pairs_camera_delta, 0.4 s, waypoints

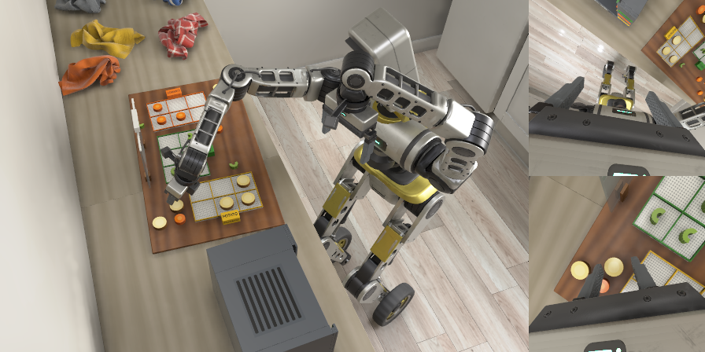R -258 52 1586, -34 43 84, 49 -68 55, 50. L 183 -75 1219, 0 63 78, -64 -59 48, 110. Base. Camera 1330, 0 -63 -78

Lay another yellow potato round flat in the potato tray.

R: position x=-5 y=+15 z=+2 rotation rx=-0.1 ry=+0.0 rz=+0.3 | L: position x=+0 y=-1 z=+0 | base forward=-1 left=+0 turn_left=+0.0
